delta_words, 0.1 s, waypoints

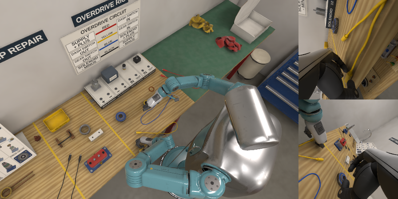R 66 1005 483, -32 95 1, -73 -24 -64, 13, tips 17 27 106, 18 67 108, 6 43 75. L 32 1141 259, -37 82 -44, 77 0 -64, 13, tips 17 -27 106, 17 -66 107, 6 -43 74. Base. Camera 1141, 7 88 48, 100 -8 0

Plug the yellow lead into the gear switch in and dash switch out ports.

R right 0 close 1t501499501i499499500m500500500 L right 1 down 2 cw 1 close 6t501496501i500504501m500500500 B500500500
